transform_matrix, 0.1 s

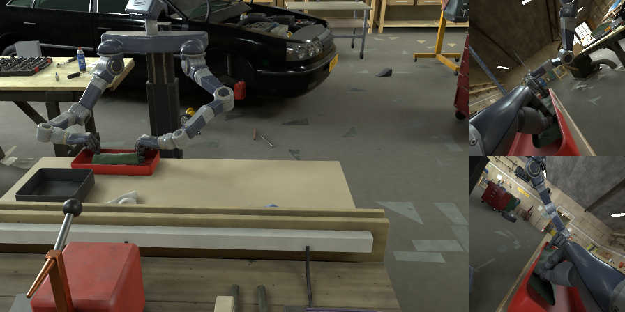R 468 -202 870, -12 53 -84, -11 83 54, 0, tips 15 43 126, 25 48 125, 7 51 127, -10 42 56, -22 41 51. L 466 -5 866, -15 -59 -79, 13 78 -61, 0, tips 13 -41 124, 17 -50 125, 6 -44 66, -9 -40 59, -21 -39 53. Base. Camera 2356 537 1744, -90 -5 -43, -5 100 -1
right matrix: -0.987 -0.108 -0.116 0.468 -0.154 0.831 0.534 -0.202 0.039 0.545 -0.838 0.870; gripper: 0.000; thumb: 0.015 0.043 0.126; index: 0.025 0.048 0.125; middle: 0.007 0.051 0.127; ring: -0.010 0.042 0.056; little: -0.022 0.041 0.051
left matrix: -0.979 0.130 -0.154 0.466 0.197 0.784 -0.588 -0.005 0.044 -0.607 -0.794 0.866; gripper: 0.000; thumb: 0.013 -0.041 0.124; index: 0.017 -0.050 0.125; middle: 0.006 -0.044 0.066; ring: -0.009 -0.040 0.059; little: -0.021 -0.039 0.053
base: 0.000 0.000 0.000

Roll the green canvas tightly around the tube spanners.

right thumb: 0.019 0.076 0.110; index: 0.019 0.034 0.119; middle: 0.004 0.033 0.117; ring: -0.011 0.043 0.056
left gripper: 0.001; thumb: 0.018 -0.070 0.110; index: 0.022 -0.023 0.110; middle: 0.007 -0.044 0.063; ring: -0.010 -0.041 0.058; little: -0.021 -0.040 0.052
